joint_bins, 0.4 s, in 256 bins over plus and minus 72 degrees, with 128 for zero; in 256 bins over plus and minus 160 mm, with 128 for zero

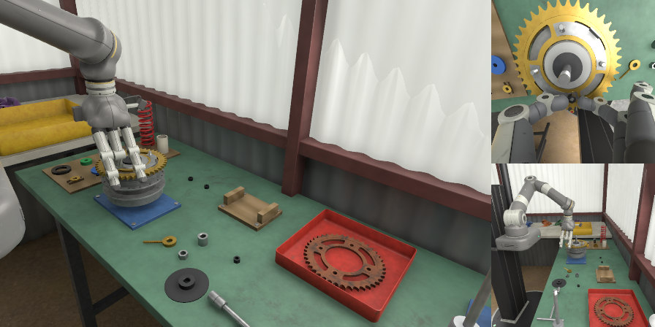R joints -98 56 -89 136 43 78 38, 377 160 882, -1 0 -100, -4 -100 0, 14, tips 0 -20 158, 30 112 168, 0 17 160, -30 111 167. Torso joints 704. Base. Camera 140 -581 1243, 61 66 -44, 75 -66 5

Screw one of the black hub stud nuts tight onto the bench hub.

130 106 138 128 121 103 64 22 128 129 128 128 134 123 128 128 128 128 134 123 129 128 128 128
